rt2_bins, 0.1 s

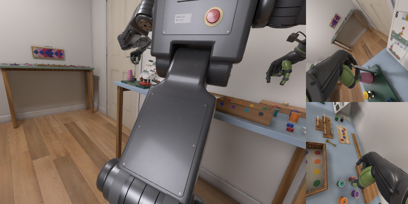R 348 -311 964, 0 0 -100, 81 58 0, 33, tips 16 14 124, 15 80 125, 6 44 74, -10 40 66, -21 40 59. L 512 625 956, -16 10 -98, -26 -96 -6, 0, tips 18 -35 106, 19 -55 108, 7 -44 63, -10 -43 56, -22 -42 51. Base. Camera -509 -123 1005, 85 44 -28, 48 -87 9

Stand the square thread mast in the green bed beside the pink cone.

0 128 128 128 128 128 128 167 128 128 128 128 128 128 128 128 128 128 128 128 128 128 128 128 128 127 128 128 128 255 128 128 128 128 128 128 128 128 128 128 128 128 128 128 128 128 128 128
